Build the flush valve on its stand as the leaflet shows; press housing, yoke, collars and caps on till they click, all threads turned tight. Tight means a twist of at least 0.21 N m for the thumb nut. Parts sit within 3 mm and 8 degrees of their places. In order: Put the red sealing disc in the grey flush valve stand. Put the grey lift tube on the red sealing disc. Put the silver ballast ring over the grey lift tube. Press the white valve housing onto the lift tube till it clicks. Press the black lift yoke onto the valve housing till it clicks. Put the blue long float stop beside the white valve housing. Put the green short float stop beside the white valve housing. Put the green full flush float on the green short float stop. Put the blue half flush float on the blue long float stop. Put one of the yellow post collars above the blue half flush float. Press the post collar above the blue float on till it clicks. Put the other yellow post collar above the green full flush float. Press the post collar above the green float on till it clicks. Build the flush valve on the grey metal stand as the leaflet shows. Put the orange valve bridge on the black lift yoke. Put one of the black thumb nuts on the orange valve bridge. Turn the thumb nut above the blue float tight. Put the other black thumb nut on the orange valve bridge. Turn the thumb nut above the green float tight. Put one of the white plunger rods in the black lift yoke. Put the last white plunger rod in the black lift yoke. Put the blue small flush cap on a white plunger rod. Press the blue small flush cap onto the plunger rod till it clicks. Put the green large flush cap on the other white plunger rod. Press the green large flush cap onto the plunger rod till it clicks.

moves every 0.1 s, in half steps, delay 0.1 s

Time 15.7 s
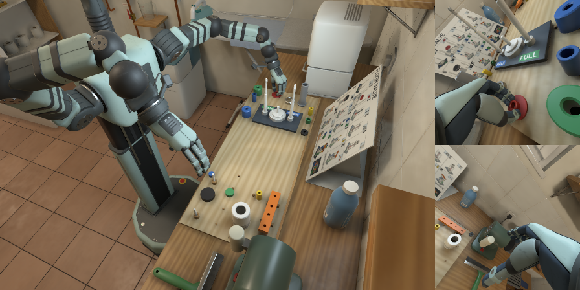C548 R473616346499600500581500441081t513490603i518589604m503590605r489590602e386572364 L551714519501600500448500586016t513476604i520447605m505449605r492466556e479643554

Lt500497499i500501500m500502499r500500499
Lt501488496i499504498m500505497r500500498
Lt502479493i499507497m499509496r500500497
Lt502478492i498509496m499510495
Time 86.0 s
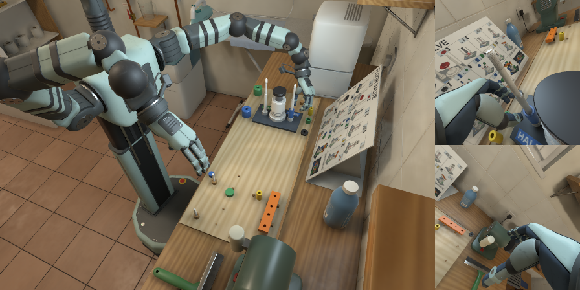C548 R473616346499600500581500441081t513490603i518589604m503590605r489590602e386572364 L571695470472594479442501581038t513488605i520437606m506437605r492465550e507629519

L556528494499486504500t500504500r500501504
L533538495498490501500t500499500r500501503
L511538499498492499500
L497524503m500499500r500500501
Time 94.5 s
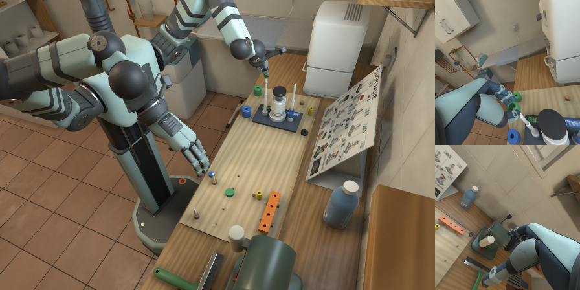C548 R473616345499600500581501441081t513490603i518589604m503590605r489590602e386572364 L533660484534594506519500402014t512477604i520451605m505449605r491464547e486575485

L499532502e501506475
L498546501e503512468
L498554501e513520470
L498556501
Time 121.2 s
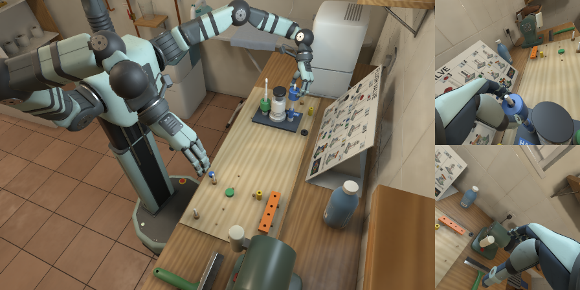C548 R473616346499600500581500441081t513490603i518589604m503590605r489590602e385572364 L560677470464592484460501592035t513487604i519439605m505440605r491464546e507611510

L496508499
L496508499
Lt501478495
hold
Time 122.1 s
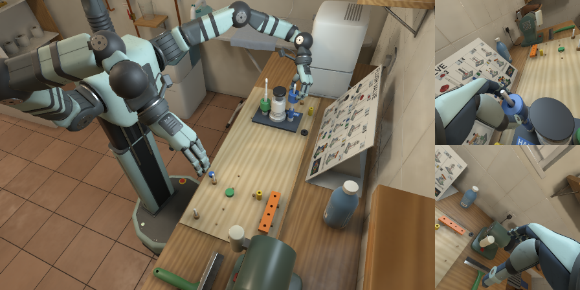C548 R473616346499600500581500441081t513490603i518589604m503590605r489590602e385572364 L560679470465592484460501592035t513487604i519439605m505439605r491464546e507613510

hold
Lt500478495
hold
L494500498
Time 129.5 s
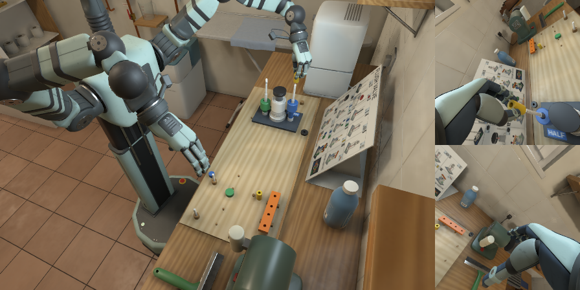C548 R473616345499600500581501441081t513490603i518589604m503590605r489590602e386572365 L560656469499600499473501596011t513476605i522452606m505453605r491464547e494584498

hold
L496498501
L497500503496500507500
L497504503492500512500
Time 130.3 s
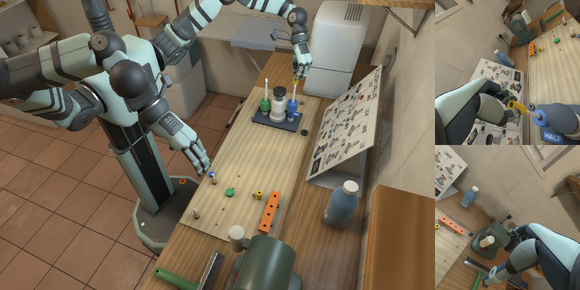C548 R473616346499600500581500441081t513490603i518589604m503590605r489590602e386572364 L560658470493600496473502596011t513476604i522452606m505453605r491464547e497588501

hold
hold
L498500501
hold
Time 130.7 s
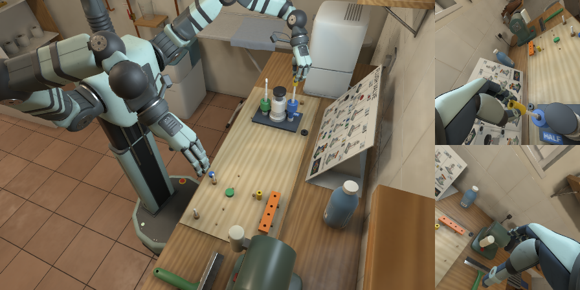C548 R473616346499600500581501441081t513490603i518589604m503590605r489590602e385572364 L560660470493600496473502596011t513476604i522452606m505453605r491464547e497588501

L496502499i496513494m500504498
L496516499
L496532501
L496546501
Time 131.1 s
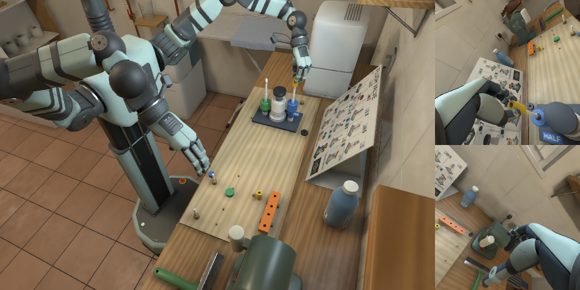C548 R473616346499600500581500441081t513490603i518589604m503590605r489590602e385572365 L560661470493600496473502596011t513476604i521452606m505453605r491464547e498589501

L496552501
L498548499
L498538499
L496530501
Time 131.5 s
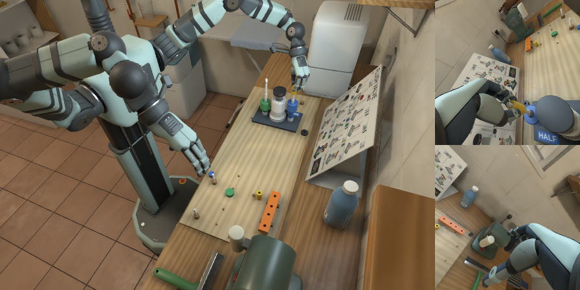C548 R473616346499600500581501441081t513490603i518589604m503590605r489590602e386572365 L560672470493600496473502596011t513476604i521453606m505453605r491464547e501593499

L496524501
L496512499
hold
Lt502483495i496513495m500504499
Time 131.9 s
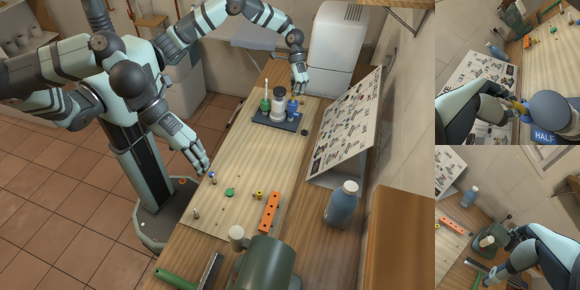C548 R473616346499600500581500441081t513490603i518589604m503590605r489590602e385572365 L560677470494600495473503596011t513476604i521453605m505453605r491464547e502596499

Lt502484495m500503499
hold
hold
Lt501492498i498507497m500502499
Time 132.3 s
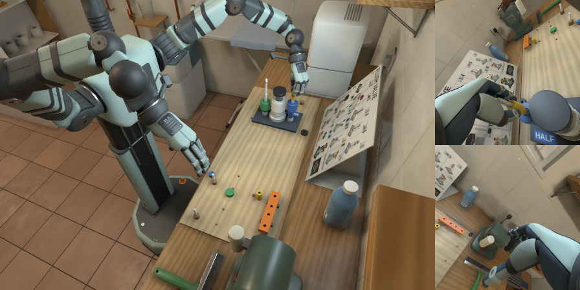C548 R473616346499600500581500441081t513490603i518589604m503590605r489590602e385572364 L560677470494600496473503596011t513476604i521452606m505453605r491464547e502596499

L496498501t501500500i500501500m500501500
L496494501t500501500i500499500m500499500
L496490501
L493482502502500492500t500501500i500499500m500498500
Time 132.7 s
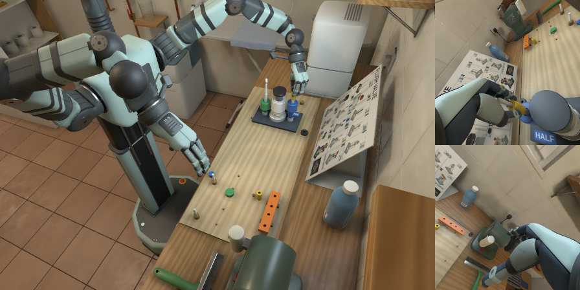C548 R473616346499600500581501441081t513490603i518589604m503590605r489590602e386572364 L560677470493600496473502596014t513478605i522450606m505452605r491464547e502596499

L490474505506500487500m500498500
L491476503505500489500t500504500i499496499m500494500e486476475
L493486502504500495500t500504500i500491498m500490499r500501504
L495494503t500502500i499491498m500491499
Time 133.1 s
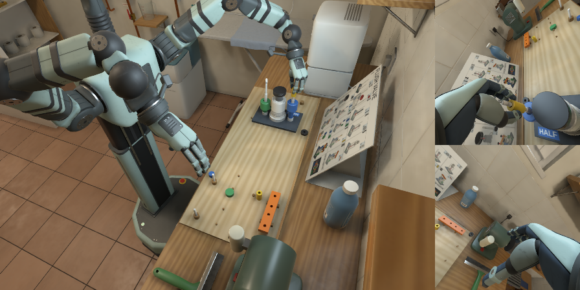C548 R473616345499600500581500441081t513490603i518589604m503590605r489590602e385572364 L559672471500600499473501596022t513481605i521446605m505446606r491464547e499590495

Lt500499500i499495500m500495500r500501504
Li499500500m500499500r500501504
Lm500502500r500501504
Lt499499500r500501504
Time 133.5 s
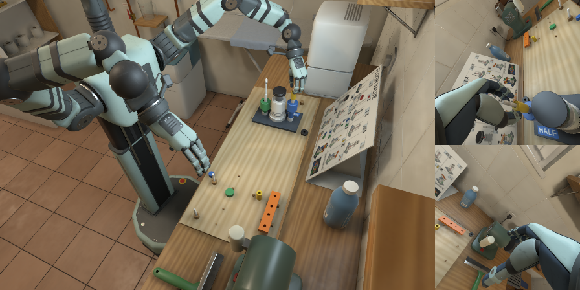C548 R473616346499600500581501441081t513490603i518589604m503590605r489590602e385572364 L559672471500600499473501596027t513480605i520441605m505441605r491465552e499590495

hold
L496498499t499496500i499502500m500503500
L496498499t500494500i499503500m500505500
L497498497i500503500
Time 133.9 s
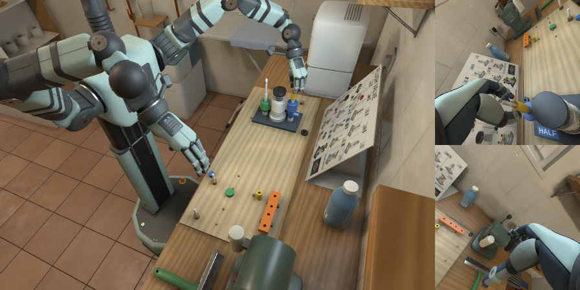C548 R473616346499600500581501441081t513490603i518589604m503590605r489590602e386572364 L559672471500600499473501596022t512478605i520443605m505443605r491466555e499590495

Lt500495500i500503500m500505500
Lt500496500i500503501m500504500
L496500501i500503500
L496502501i500504500m500502500
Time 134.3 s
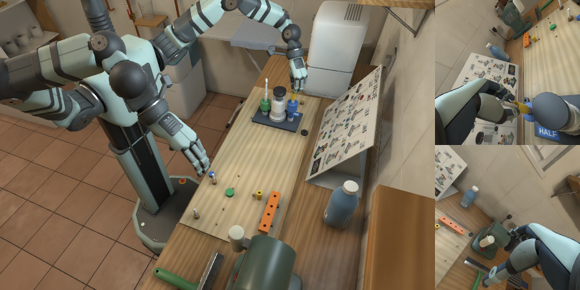C548 R473616346499600500581501441081t513490603i518589604m503590605r489590602e385572364 L559672470500600499473501596012t513472605i520446605m505449605r491466555e499590494

L498502501t501492498i500503499m500504499
L498504499t500499500i500501500m500501500
L496510499t500501500i500501500
L496514501m500498501
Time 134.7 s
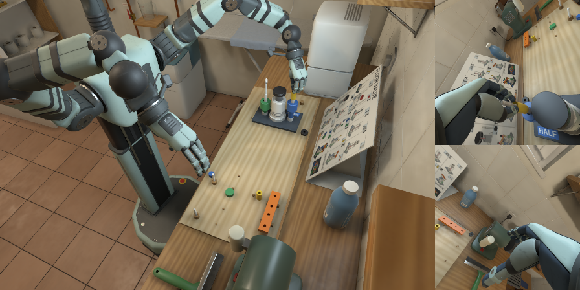C548 R473616346499600500581500441081t513490603i518589604m503590605r489590602e385572364 L559673470500600499473501596006t513469604i520450605m505452604r491466555e499590494

L496518501
L498522501t500502500m500496502
L497526503m500495503
L497528503
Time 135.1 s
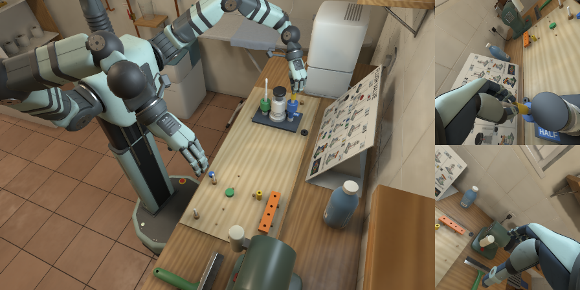C548 R472616346500600500581500441081t513490603i518589604m503590605r489590602e386572364 L559674470501600499473502596006t513471604i520450605m505454603r491466555e500591494

L499532504t501496500i500502500m500498502
L496534505t502488496i499506498m500502500r500500498
L496534505t503478492i498510496m500506498
Lt503477490i498510496m500508497r500500497
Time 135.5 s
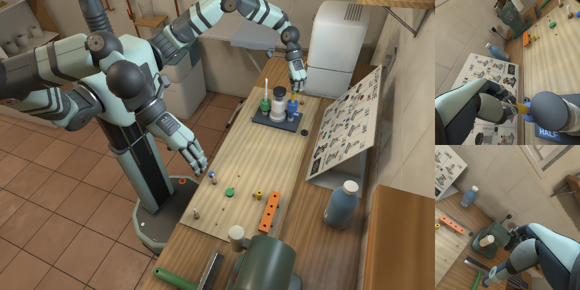C548 R472616346500600500581500441081t513490603i518589604m503590605r489590602e386572364 L559674470502600499473502596003t512469603i520453604m505454603r491466554e500592494

Lt503483493i499506497m500505498
Lt503484494i499506498m500505499r500500498
Lt503486495i499505498m500504499r500500498
Li499504499m500503500r500500498
L499526504t502488496i499503499m500502500r500500498
L499516504t502489497r500499498
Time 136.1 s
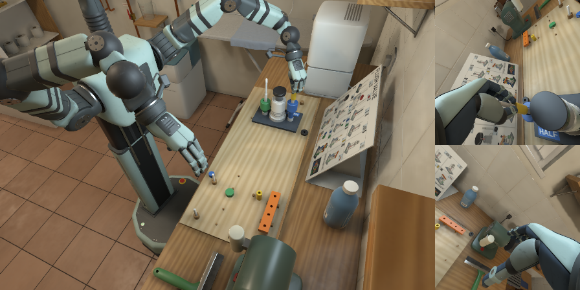C548 R472616346500600500581500441081t513490603i518589604m503590605r489590602e386572364 L559674470502600499473502596002t512469603i520453604m505454602r491466551e500592494

L499504504t502491497i499502499m500501500r500499498
L499494504r500499498
L498490501t502492498m500501501r500499498
Lt501494498
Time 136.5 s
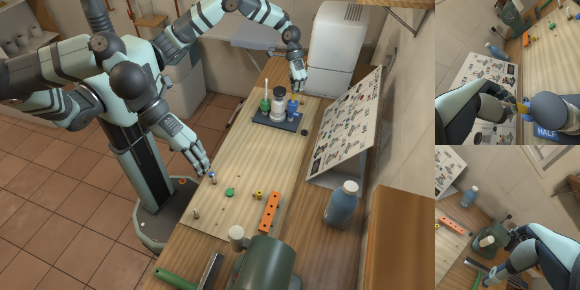C548 R473616345499600500581501441081t513490603i518589604m503590605r489590602e386572364 L559674470500600499473500596003t512468603i519452604m505454603r491465548e500591494

L496492501i500503499r500499499
Lt499496499i500501500
Lt499498500i501500501m500501500
L496494499t500499500m500500499
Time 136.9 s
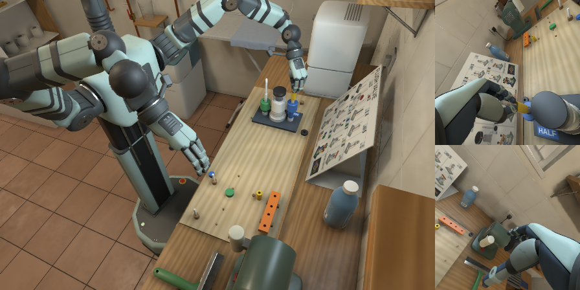C548 R473616346499600500581500441081t513490603i518589604m503590605r489590602e385572364 L559673471500600499473501596001t513467603i519453604m505453604r491464547e499590494

L496490499t501500500i500500499m500500499
L492484498i499500499m500499500
L485478494t500501499i499499499
L473480486500502500500i500498500m500499500
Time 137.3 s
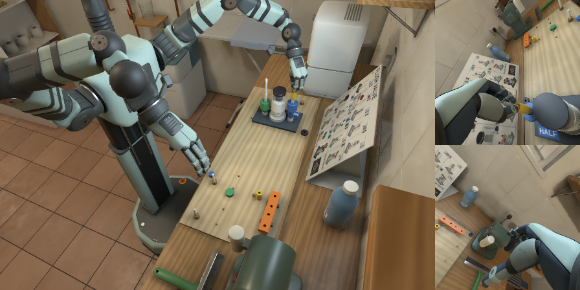C548 R473616346499600500581501441081t513490603i518589604m503590605r489590602e385572364 L559671470500600499473501596003t513468604i519453604m505452604r491464547e499589494

L462488472500506500500t500502500i500497501m500499500
L454498457500510500500t500506501i500494501m500494500r500501502
L449506441500514500500t500510501i500490501m500490501r500502505
L445512425500516500500t500513501i501487501m500487501r500502506
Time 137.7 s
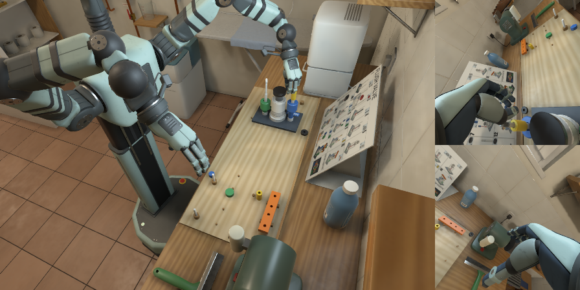C548 R473616346499600500581500441081t513490603i518589604m503590605r489590602e385572364 L551669463500600499478501597010t513472604i519449605m505449605r491464548e495584490

L441516416500518500500t500514501i501486501m500487501r500502505
L441518410500520500500t500513500i501488500m500489500r500501504
L443518410500518500500i500493500
L446520409500518500500m500496500
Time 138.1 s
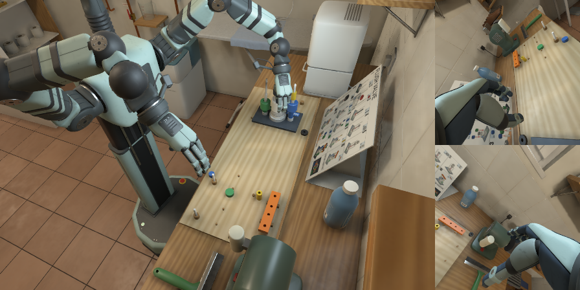C548 R473616345499600500581501441081t513490603i518589604m503590605r489590602e386572364 L538673442500600499493501600043t513488604i520432605m505433605r491467554e490583475

L448522408500518500500
L451522406500518500500
L453522405498518499500
L455524403498520499500
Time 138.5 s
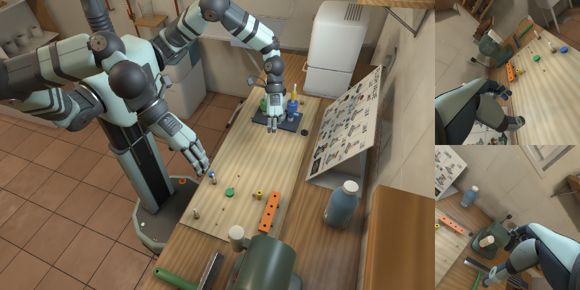C548 R473616345499600500581500441081t513490603i518589604m503590605r489590602e385572364 L530677425500600499504501600046t513490604i520432605m505432606r491467555e488585466

L457524404500520500500
L460524403500518500500
L460526403500518500500
L464530404498518499500
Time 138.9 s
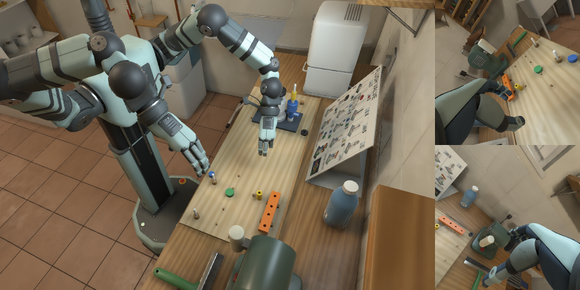C548 R473616345499600500581500441081t513490603i518589604m503590605r489590602e385572364 L522683403500600499518501598046t513490604i520432605m505432606r491467555e486591455

L470532404498518499500
L477536410498518499500
L484542418498518499500
L493546439498514499500
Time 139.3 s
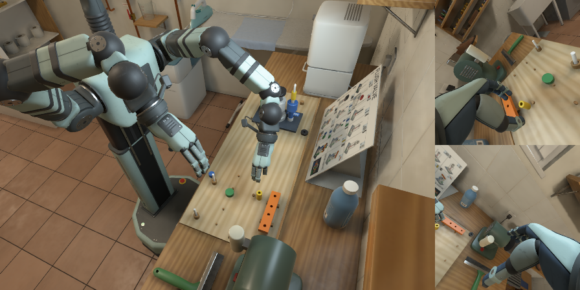C548 R472616345499600500581500441081t513490603i518589604m503590605r489590602e385572364 L516690383500600499532501595046t513490604i520432605m505432606r491467555e487604447

L499548466
L503536488499502498500
L502516501
hold
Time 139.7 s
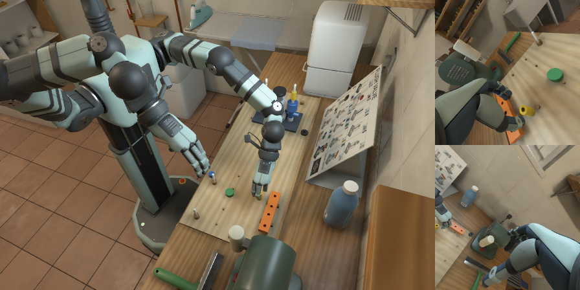C548 R473616345499600500581501441081t513490603i518589604m503590605r489590602e385572364 L517699376500600499536501593046t513490604i520432605m505432606r491467555e490619444

L496498505500500500500
hold
hold
hold
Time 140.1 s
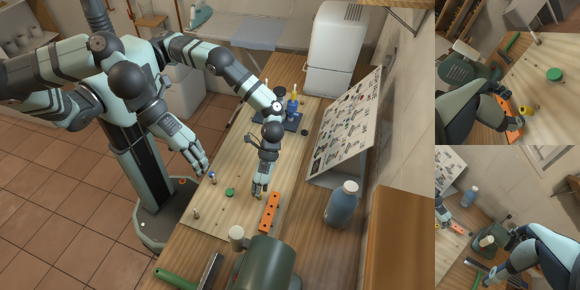C548 R472616345499600500581500441081t513490603i518589604m503590605r489590602e385572364 L517699376501600499537501593046t513490604i520432605m505432606r491467555e490619444

hold
L500500506
hold
hold
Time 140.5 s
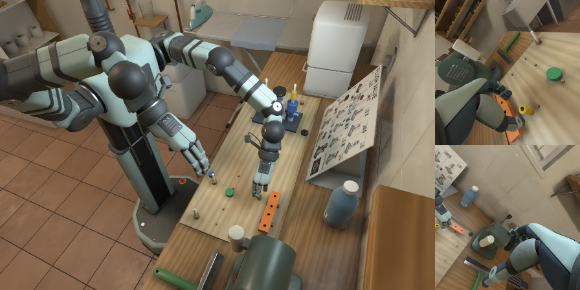C548 R473616345499600500581501441081t513490603i518589604m503590605r489590602e385572364 L517700376500600499536501593046t513490604i520432605m505432606r491467555e490619444

hold
L499514504499502502500t500497501i500502500m500503500
L499528504t500494501i500505500m500505500
L499534504t500494500m500505500
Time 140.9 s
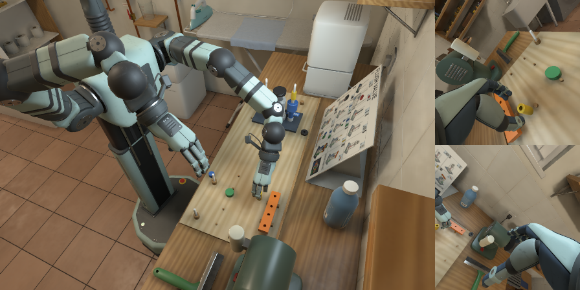C548 R472616345499600500581500441081t513490603i518589604m503590605r489590602e385572364 L517703377500600499537501593042t513488605i520433605m505434606r491467555e491623445

L499530504500500500500t500495500i500505500m500506500
L497524503t500495500i500505500m500506500
L497518503i500505500m500506500
L497510503t500496500i500506500m500506500
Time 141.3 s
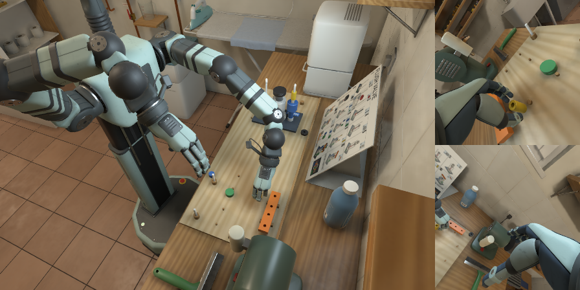C548 R473616345499600500581501441081t513490603i518589604m503590605r489590602e385572364 L517708377499600500537501593031t513483605i520439605m505440606r491467555e491627445

L497506503t500495500i500506500m500506500
Lt500495500i500506500m500506500
Lt499495500i500506500m500506500
Lt499495500i500506500m500506500
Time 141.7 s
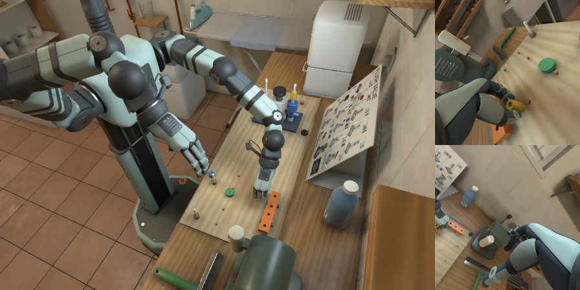C548 R473616345499600500581500441081t513490603i518589604m503590605r489590602e385572364 L517710377499600500537501593019t513477605i520446606m505447606r491467555e491629445

Lt500494500i500506500m500506500
Lt500498499i500502499m500502499
Lt501490497i499504498m500504497
Lt502482493i498507496m500507495r500500498
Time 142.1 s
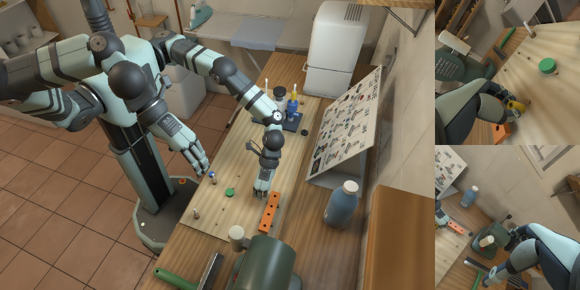C548 R473616345499600500581500441081t513490603i518589604m503590605r489590602e385572364 L517709377500600499537501593014t512476605i520449606m505450606r491467555e491629445

Lt503477491i498510496m500510495
Lr500500497
hold
L497496503t501481493i498511496m499511495r500500498
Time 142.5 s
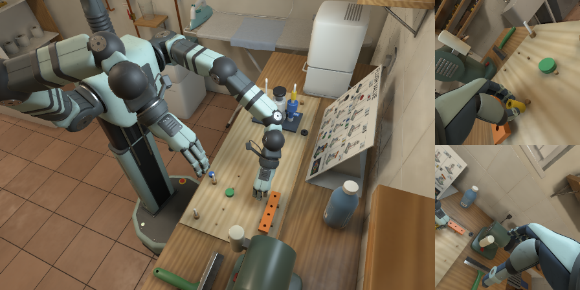C548 R473616345499600500581501441081t513490603i518589604m503590605r489590602e385572364 L517710377500600499537501593011t513473604i520449605m506450605r491467552e491629445

L497478503r500500498
L498456506
L500438513498506499500r500500498
L501428525498510499500
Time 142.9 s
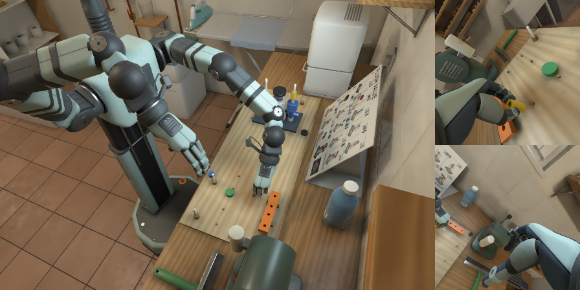C548 R473616345499600500581501441081t513490603i518589604m503590605r489590602e385572364 L517704377500600499538501593011t513473604i520449605m506450606r491467550e491625445

L504428549500512500500r500499498
L508432571500516500500
L512442585500516500500
L515448592500516500500
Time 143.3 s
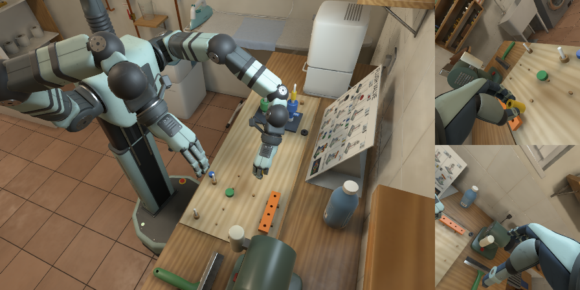C548 R472616345499600500581501441081t513490603i518589604m503590605r489590602e385572364 L519689388500600498547502588011t513473604i520449605m506450605r491466548e491611448

L513454596500516500500r500499499
L513458598500518500500
L515462598500518500500
L515462598500516500500
